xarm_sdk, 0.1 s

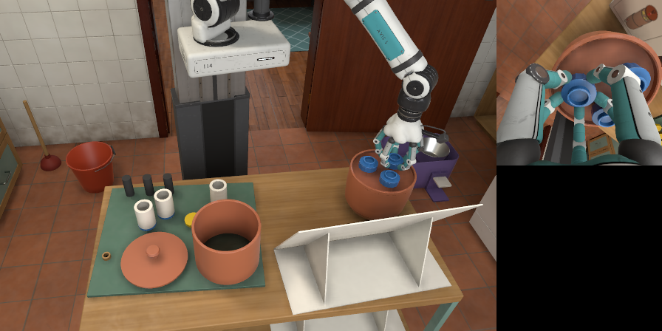R 542 407 159, 0 1 -100, -24 -97 -1, 46, tips 0 -31 146, 29 -10 146, 18 25 146, -18 25 146, -30 -10 146. Base. Camera 1265 -246 922, -71 21 -67, 28 96 1
arm.set_servo_cartesian([541.7, 407.0, 158.7, -179.6, 0.0, -14.1])
arm.set_gripper_position(247)
arm.move_thumb(0.0, -30.9, 146.0)
arm.move_index(29.3, -10.1, 146.0)
arm.move_middle(18.0, 24.6, 146.1)
arm.move_ring(-18.5, 25.5, 145.9)
arm.move_little(-29.9, -10.2, 146.3)
base.move(0.0, 0.0, 0.0)

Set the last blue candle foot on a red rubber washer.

arm.set_servo_cartesian([541.4, 406.3, 158.4, -180.0, 0.3, -34.1])
arm.set_gripper_position(166)
arm.move_thumb(0.0, -22.6, 142.8)
arm.move_index(18.9, -6.7, 142.6)
arm.move_middle(9.6, 15.5, 141.2)
arm.move_ring(-12.1, 15.7, 141.1)
arm.move_little(-18.1, -5.8, 141.9)
base.move(0.0, 0.1, 0.0)
